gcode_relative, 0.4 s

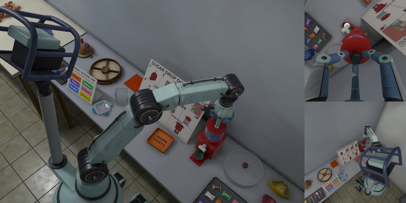R 490 -265 255, -2 -1 -100, 95 32 -2, 39, tips 0 -27 146, 23 14 146, -24 14 146. Base. Camera -220 -511 1324, 44 41 -80, 69 -72 1

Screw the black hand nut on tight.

G91 G1 X1.6 Y0.7 Z0.4 A0.9 B-0.3 C45.1 S38.5
